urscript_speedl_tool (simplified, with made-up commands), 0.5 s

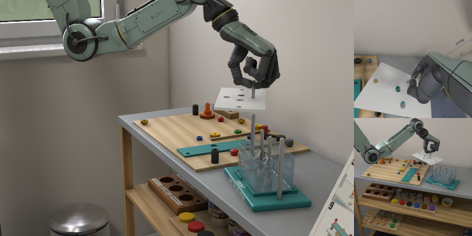R 179 268 1155, -2 100 -3, 93 1 -36, 0, tips 23 43 128, 25 64 130, 8 54 76, -14 51 68. Camera 477, 0 28 96, 100 1 0

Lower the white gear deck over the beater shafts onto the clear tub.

speedl(in_tool([-0.136, 0.137, 0.002, -0.03, -0.02, -0.59]), a=5)
rq_move(255)
set_thumb([0.000, 0.000, 0.000])
set_index([0.000, 0.000, 0.000])
set_middle([0.000, 0.000, 0.000])
set_ring([0.000, 0.000, 0.000])
